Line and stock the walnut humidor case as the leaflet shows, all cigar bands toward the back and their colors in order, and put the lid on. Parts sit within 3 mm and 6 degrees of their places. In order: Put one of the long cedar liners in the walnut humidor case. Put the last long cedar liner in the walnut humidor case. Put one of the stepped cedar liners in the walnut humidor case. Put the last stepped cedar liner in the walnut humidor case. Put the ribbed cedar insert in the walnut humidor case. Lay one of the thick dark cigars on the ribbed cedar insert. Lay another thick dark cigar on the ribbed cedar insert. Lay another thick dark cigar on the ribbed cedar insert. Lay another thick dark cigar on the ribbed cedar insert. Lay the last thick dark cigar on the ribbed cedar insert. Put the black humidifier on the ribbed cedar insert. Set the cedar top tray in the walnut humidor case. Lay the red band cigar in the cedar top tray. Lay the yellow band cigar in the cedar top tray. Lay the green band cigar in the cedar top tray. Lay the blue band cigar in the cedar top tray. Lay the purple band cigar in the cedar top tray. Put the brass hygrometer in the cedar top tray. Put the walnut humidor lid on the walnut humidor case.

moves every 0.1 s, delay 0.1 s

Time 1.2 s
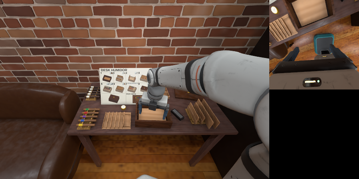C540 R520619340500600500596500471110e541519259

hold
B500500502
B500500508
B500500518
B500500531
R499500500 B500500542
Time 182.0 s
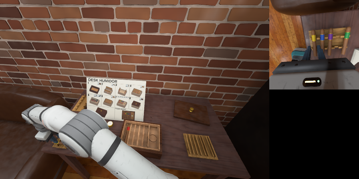C540 R387661328500600500512500599022e466570290

hold
hold
hold
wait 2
R503509500
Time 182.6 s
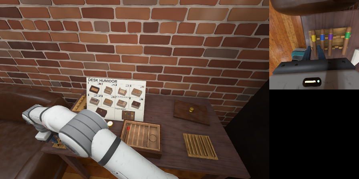C540 R387661328500600500512500599022e465571290

R505518500
R504520501
R501516500
R500513500
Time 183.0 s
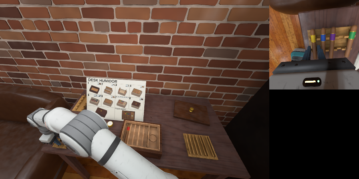C540 R389668328500600500512500599022e465572290

R500510500
R500505500
hold
R500500500500500500489
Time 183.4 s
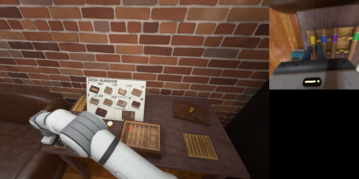C540 R389672328500600500512500599022e464574291

hold
hold
hold
hold
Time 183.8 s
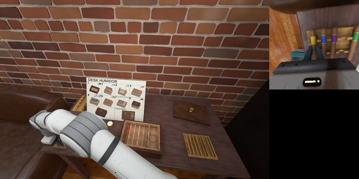C540 R389672328500600500512500599016e464574291

R500500500500500500495
R500500500500500500504
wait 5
R500490500
R500478500
R500465500
R502458500500501500500
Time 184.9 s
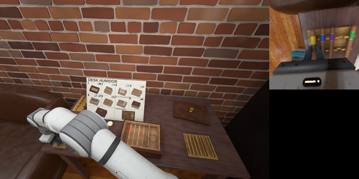C540 R389666328500600500512500599016e465572290

R508462500500504500500
R517471501500507500500
R529483503500512500500
R540492503500517500500
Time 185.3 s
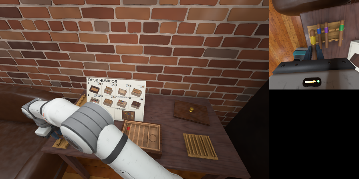C540 R394651329500600500520500598016e470562288

R549498504500521500500
R554500505500524499500
R556501505499525499500
R556501504499524500500
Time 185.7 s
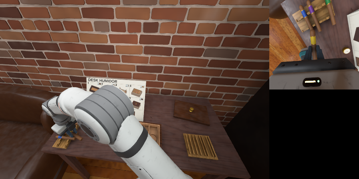C540 R415650331500600500551500586016e483548287

R556501504500524500500
R556501505500525499500
R555502505500525499500
R555502505500524499500
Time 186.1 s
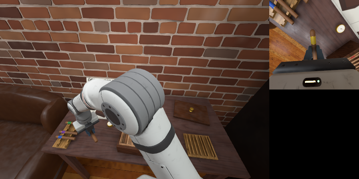C540 R440651333499600500579501561016e497538286

R556501504500524499500
R556501504500524500500
R555501505500524500500
R555501505500524499500
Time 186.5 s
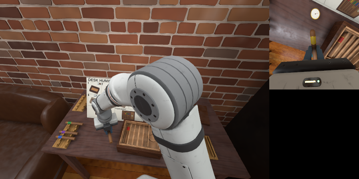C540 R464652335499600500596501529016e510531285

R554501505500524499500
R551501504500523499500
R541501503500518499500
R529501503500513499500
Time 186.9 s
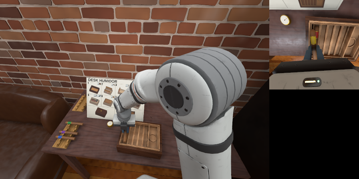C540 R486652337499600500600501494016e521527283

R518501502500508500500
R510500501500504500500
R504500500
R501500500
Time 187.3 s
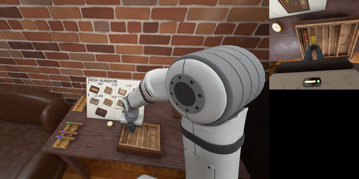C540 R494653337499600500599501484016e525526282

hold
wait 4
R499507500
R499515500
R499517501
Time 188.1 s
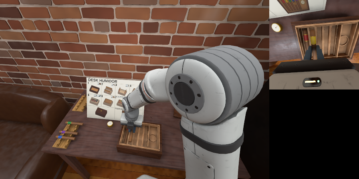C540 R494654337499600500599500484016e525526283

R500514500
R500511500
R500508500
R500504500
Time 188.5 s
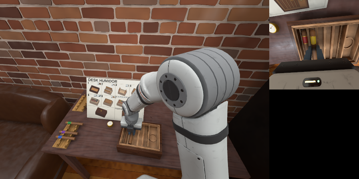C540 R493660337500600500599500484016e522528288

hold
hold
R500500500500500500510
R500500500500500500503
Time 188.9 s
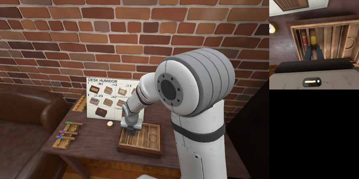C540 R493661337499600500599500484016e522529288

hold
hold
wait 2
R500494500
R500487500
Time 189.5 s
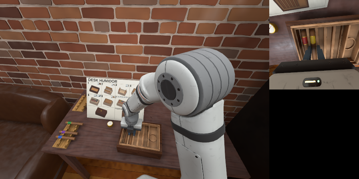C540 R493661337500600500599500484019e522529288

R499480500
R497478500500499500500
R489483502501495499500
R480490504501491499503
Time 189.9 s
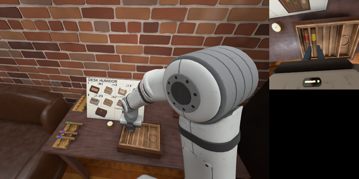C540 R492653338500600500599500485019e524526283

R468496507501486498500
R459500510502481498500
R453502510502478497500
R450501511502477497500
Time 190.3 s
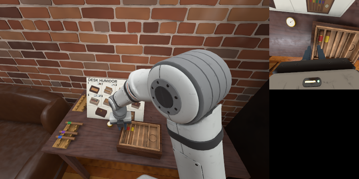C540 R477651341502600503600497509022e518528285

R449501511502477498500
R449501511502477498500
R449501511502477498500
R449501511502477498500
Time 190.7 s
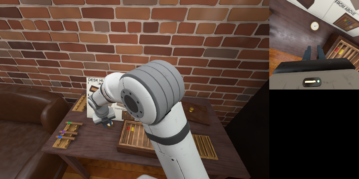C540 R455652346505600507590492543022e506535289

R449502511502477498500
R449502511502477498500
R449501511502477498500
R449501511503476498500
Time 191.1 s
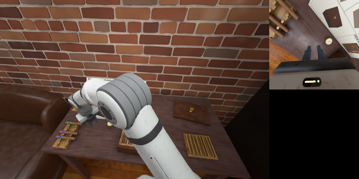C540 R433653350506599511569488571022e493544293

R448501512503476498500
R448501511502477497500
R449501511502477497500
R451502511502478498500
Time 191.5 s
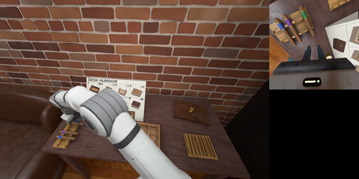C540 R410653355505598516540483590022e479557296

R458504510502481499500
R467507509502485499500
R479512507501491500500
R489515505501495500500
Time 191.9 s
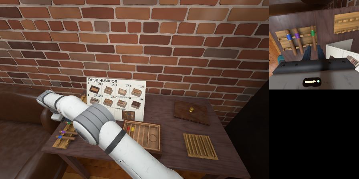C540 R393655359503598520514480597022e469574299

R496512504
R499507502
R500504501
hold
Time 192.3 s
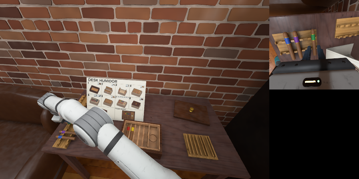C540 R392660361503598521512479597022e466580300

R500500500
hold
hold
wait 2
R502510501
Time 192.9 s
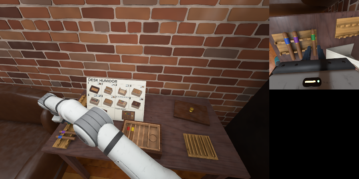C540 R392660361503598521512479597022e466580300

R503520503
R502522504
R501518503
R501515502
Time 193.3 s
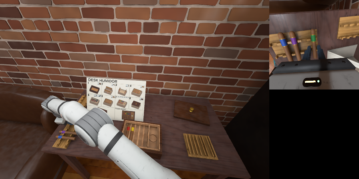C540 R393667362503598521512479597022e466583301

R501511502
R500505502
hold
R500500500
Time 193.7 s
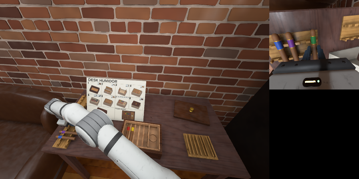C540 R393672363503598521512479597022e465585302

R500500500500500500489
hold
hold
hold
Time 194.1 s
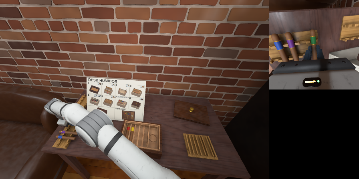C540 R393672363503598521512479597016e465585302

hold
R500500500500500500495
R500500500500500500504
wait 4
R500490498
R500479497
R500467498
R501461499
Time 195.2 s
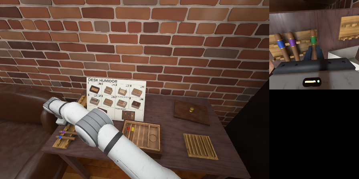C540 R393667362502598521512479597016e466583301

R506462499500503500500
R513469497499506501500
R524481494499510501500
R535490492499514501500
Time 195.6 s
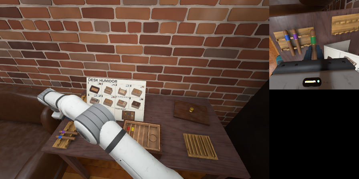C540 R395652361503598520516480597016e470574300

R545496490498518502500
R550499488498521502500
R553501487498523502500
R553502487497523502500
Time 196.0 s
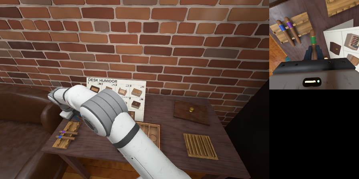C540 R413650357504598517541482590016e480557296

R553501488497522502500
R552501488498522502500
R552501487498523502500
R552501487498523503500
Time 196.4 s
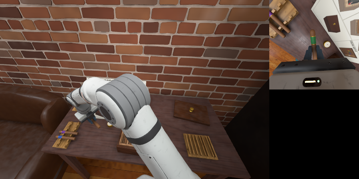C540 R436651352506599512569487571016e494544293

R552502487498522503500
R552501487498522502500
R552501488497522502500
R552501488497522502500
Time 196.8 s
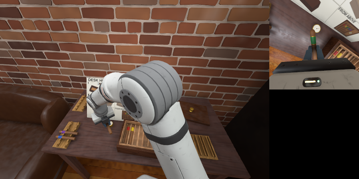C540 R459651346504600508590493544016e506534289

R552501487498522502500
R552501487498522502500
R550501488498522502500
R546501489498520502500
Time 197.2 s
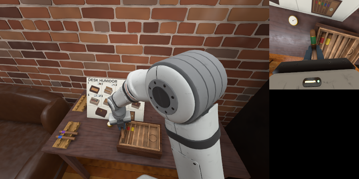C540 R482652341502600503599498512016e519528285

R536501491498515501500
R526501494499511500500
R516501497499507500500
R509500498500504500500
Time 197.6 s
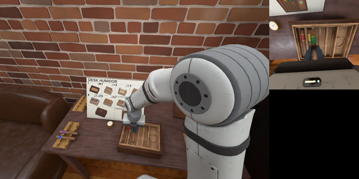C540 R498653337500600500599500487016e527525281

hold
hold
hold
hold
